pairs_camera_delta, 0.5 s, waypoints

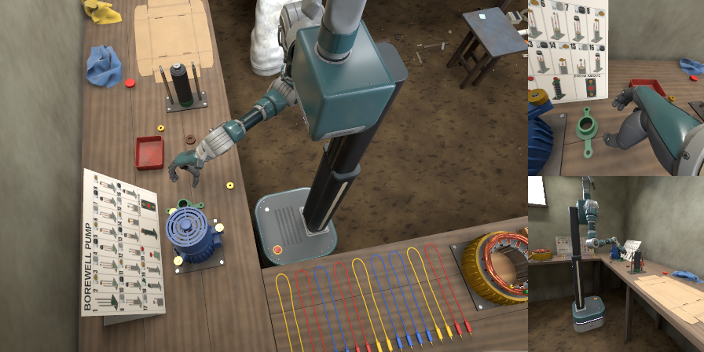R -272 17 1236, -16 75 64, -94 -31 13, 54, tips 15 12 124, 24 81 125, 7 82 126, -10 40 66, -21 39 60. Base. Camera 2036, 3 -43 -90

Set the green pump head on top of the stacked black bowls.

position x=+7 y=+39 z=+3 rotation rx=-0.7 ry=-0.4 rz=-0.4 thumb thumb_x=+0 thumb_y=-1 thumb_z=+0 index index_x=+0 index_y=+1 index_z=+0 middle middle_x=-1 middle_y=+0 middle_z=+0 ring ring_x=+0 ring_y=+0 ring_z=+0 little little_x=+0 little_y=+0 little_z=+0 | base forward=+0 left=+0 turn_left=+0.0
